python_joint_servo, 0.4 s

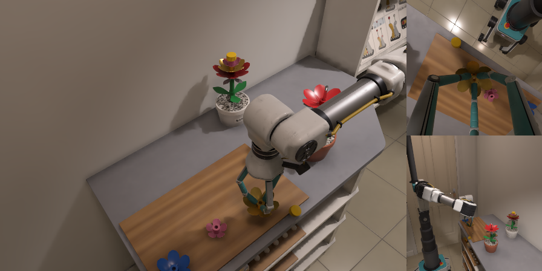R joints 70 55 -93 133 68 -84 -8, 418 -177 882, 0 0 -100, 6 100 0, 15, tips 0 -14 198, 11 6 199, -13 8 199. Torso joints 422. Base. Camera 153 191 1593, 55 -43 -71, -68 -73 -8
arm.servo_j([1.230, 0.965, -1.623, 2.316, 1.186, -1.462, -0.132])
arm.gripper.move(0.015)
arm.move_thumb(0.000, -0.014, 0.198)
arm.move_index(0.011, 0.006, 0.199)
arm.move_middle(-0.013, 0.008, 0.199)
torso.move(0.422)
base.move(0.000, 0.000, 0.000)

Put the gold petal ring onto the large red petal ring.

arm.servo_j([1.381, 1.135, -1.493, 2.360, 1.437, -1.563, -0.287])
arm.gripper.move(0.000)
arm.move_thumb(0.000, -0.006, 0.196)
arm.move_index(-0.002, 0.001, 0.194)
arm.move_middle(0.000, 0.000, 0.194)
